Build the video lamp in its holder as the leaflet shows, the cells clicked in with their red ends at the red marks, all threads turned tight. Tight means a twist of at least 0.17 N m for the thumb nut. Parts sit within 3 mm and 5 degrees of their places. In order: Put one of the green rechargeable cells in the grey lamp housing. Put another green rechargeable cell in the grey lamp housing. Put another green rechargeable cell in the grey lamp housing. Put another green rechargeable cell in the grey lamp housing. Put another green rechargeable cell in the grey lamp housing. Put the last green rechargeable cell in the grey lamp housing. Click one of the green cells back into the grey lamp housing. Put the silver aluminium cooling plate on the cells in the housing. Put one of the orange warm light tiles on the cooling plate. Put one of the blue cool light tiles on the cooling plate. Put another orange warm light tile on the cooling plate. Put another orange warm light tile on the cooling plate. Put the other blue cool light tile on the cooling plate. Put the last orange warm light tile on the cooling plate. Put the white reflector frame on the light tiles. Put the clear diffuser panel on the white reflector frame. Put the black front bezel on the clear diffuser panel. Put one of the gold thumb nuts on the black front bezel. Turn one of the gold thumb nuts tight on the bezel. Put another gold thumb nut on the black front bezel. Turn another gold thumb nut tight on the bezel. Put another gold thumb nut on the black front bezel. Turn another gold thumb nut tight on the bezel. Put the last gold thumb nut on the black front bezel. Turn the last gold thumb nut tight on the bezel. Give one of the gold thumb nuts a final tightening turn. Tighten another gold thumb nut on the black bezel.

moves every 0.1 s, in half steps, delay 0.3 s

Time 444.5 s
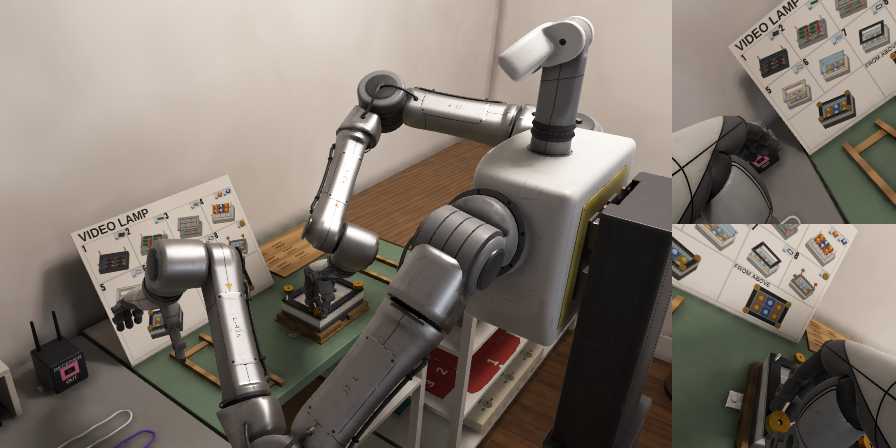C526 R492686524499600501469498595017t516534634i526567635m507567634r489544564e526585562 L421665469500600500577500436104t507524626i525374626m507374627r489373623e483663394

R503500500500622500500t500509497e496554486
R502500501500622500500t500509497m500495498r500502499
R502500501500622500500t500509497e508550512
R502500501500622500500t500509498
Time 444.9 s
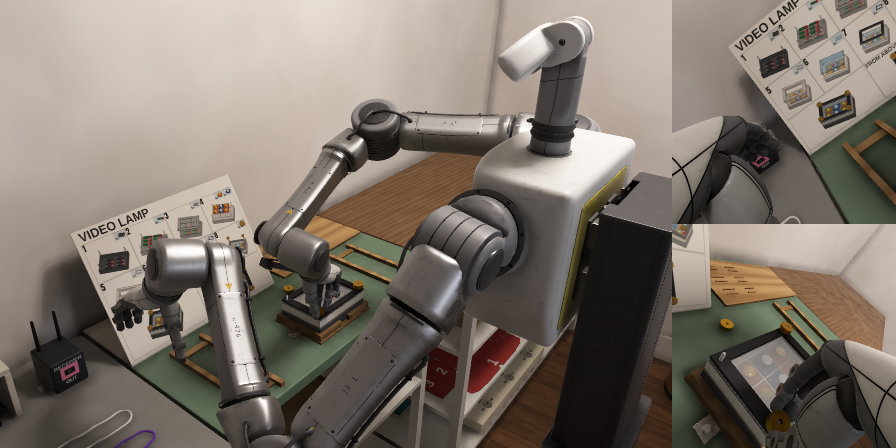C526 R492686523501600502555498584017t516534633i526567635m507567634r489545561e524598559 L421665470500600500577500436104t507524626i525374626m507374627r489373623e484663394

R502500501499622502500t500509498m500496499
R502500501499620502500t500509498
R503500503499620502500t500509498
R503500503499620502500t500510497
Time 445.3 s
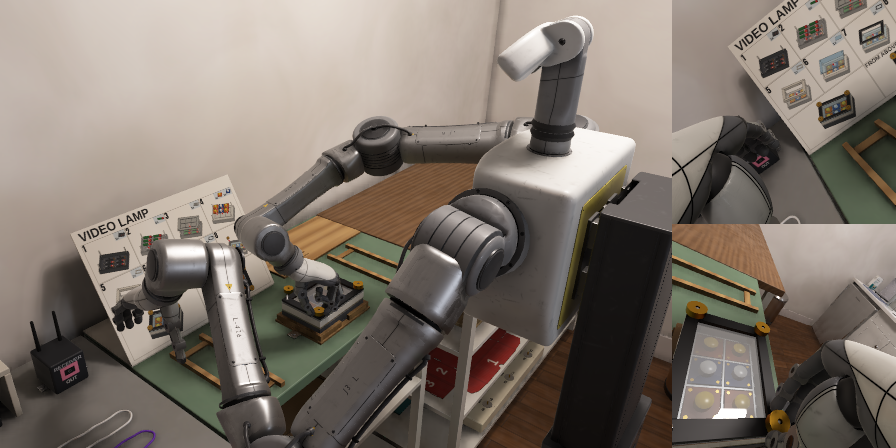C526 R492686523502600501600498509016t516534634i526567635m507567634r489547560e527608565 L421665470500600500577500436104t507524626i525374626m507374627r489373623e483663394

R503500503497622503500t500510497
R505500504497624503500t500510497
R505500504497622503500t500509497
R505500504499622502500t500509497
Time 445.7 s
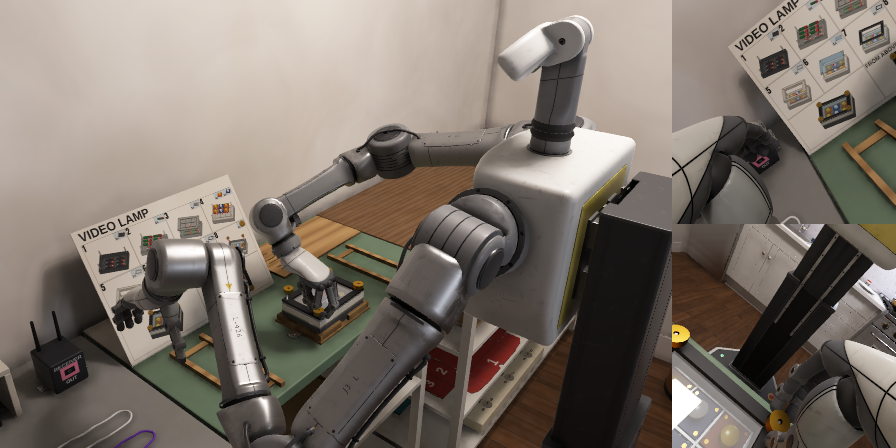C526 R492687524502600500570499428016t516534634i526567635m507567634r489547560e539616582 L421665469500600501577500436104t507524626i525374626m507374627r489373623e484663393

R505500504497618503500t500509498
R504500501497596503500t500509498
R504498501497570503500t500509498
R504498501497538503500t500509498m500495498
